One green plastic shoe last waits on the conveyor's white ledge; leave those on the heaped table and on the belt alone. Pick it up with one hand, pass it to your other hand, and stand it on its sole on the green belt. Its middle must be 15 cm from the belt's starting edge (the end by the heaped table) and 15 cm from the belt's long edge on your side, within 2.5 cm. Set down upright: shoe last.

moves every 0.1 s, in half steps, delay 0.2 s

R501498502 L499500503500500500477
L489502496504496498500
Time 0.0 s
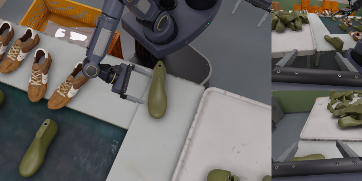C564 R497824407588544480476503403110e478746466 L604823482445537425419498558110e609743571

L474504488507490496500
L452506479512482492500
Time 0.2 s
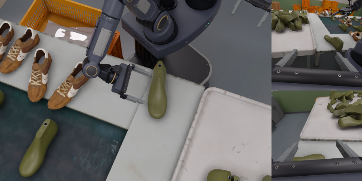C564 R498824407588544480476503403110e478746466 L603823482446538424418498557110e609743572

L435512472517476489500
L424514468520474486500
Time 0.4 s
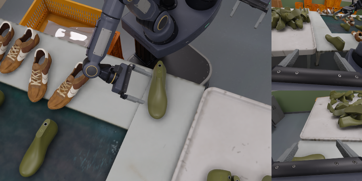C564 R498824407588544480476503403110e478746466 L598824479452542423415498552087e606742574

L422516467522474485500
L422518469522476487500
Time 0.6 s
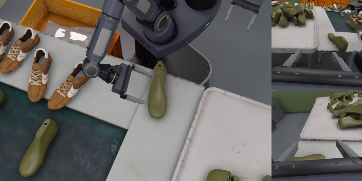C564 R497824407588544480476503403110e478746466 L591825475461550422410499544087e603742577

R499500503 L425518470522478489500
L427516469521480488500
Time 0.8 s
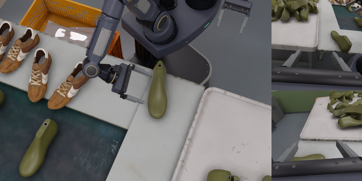C564 R497824407588544480476503403110e478746466 L582827472471558424407500536087e603742575

L420516468523484489500
L413520467527486491500
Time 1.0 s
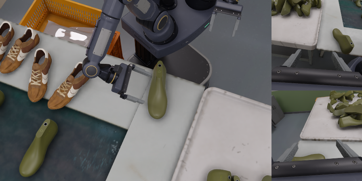C564 R497824407588544480476503403110e478746466 L574829468479565427404501529087e605741569

L406524468530488494500
L403526465531490496500
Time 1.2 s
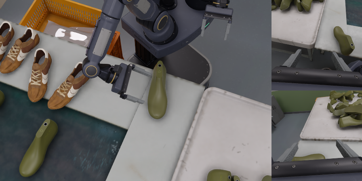C564 R497824407588544480476503403110e478746466 L565831465485572432403502524087e605741558

L401526466531494500500e470518374
R501498502 L401528466533496504500e465528379
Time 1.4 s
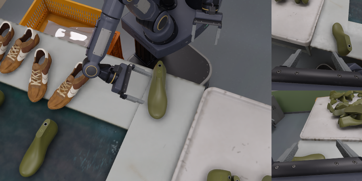C564 R497824407588544480476503403110e478746466 L555834461489580441402501520087e603742544

L402530468533498508500
L402534468533498513500
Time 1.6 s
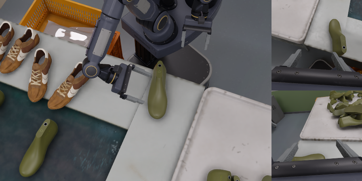C564 R497824407588544480476503403110e478746466 L544837457489586451402498518087e599745531

L405536469530498516500
L414538471528498515500
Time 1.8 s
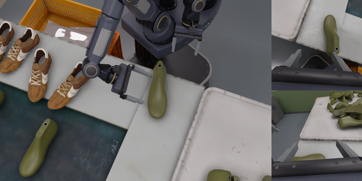C564 R497824407588544480476503403110e479746466 L533841453485591462402491517087e596750519

L430540474520498513500
L442542477513498509500
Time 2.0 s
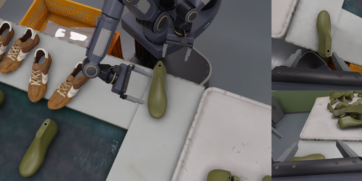C564 R497824407588544480476503403110e479746466 L524845450480594472402484515087e593756509

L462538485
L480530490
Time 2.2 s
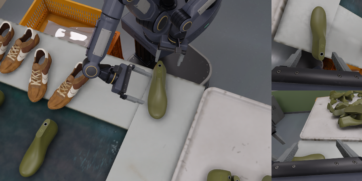C564 R497824407588544480476503403110e479746466 L518850447477595477403480513087e589761502

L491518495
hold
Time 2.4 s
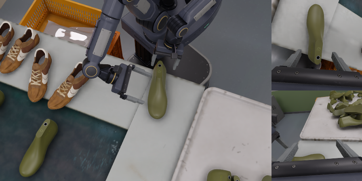C564 R497824407588544480476503403110e479746466 L515853446477595478403479513087e587763499

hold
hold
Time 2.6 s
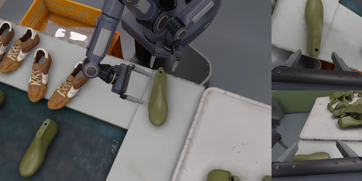C564 R497824407588544480476503403110e479746466 L515854446477595477403480513087e586764499

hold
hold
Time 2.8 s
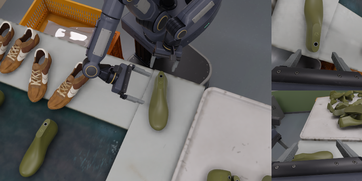C564 R497824407588544480476503403110e479746466 L515854446477595477403479513087e586764499

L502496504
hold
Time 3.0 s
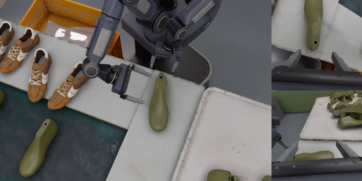C564 R497824407588544480476503403110e479746466 L515854446477595477403479513087e586764499

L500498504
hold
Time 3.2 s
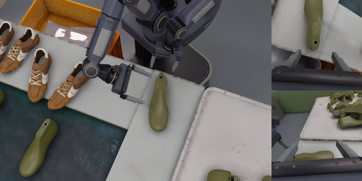C564 R497824407588544480476503403110e479746466 L515854446477595477403479513087e587764499

hold
L498496487490500498497
L494496470481498494497
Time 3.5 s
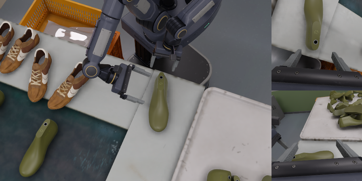C564 R497824407588544480476503403110e479746466 L515854446477595477403479513087e587763499

L490498456472498489500
L490502447467496487500
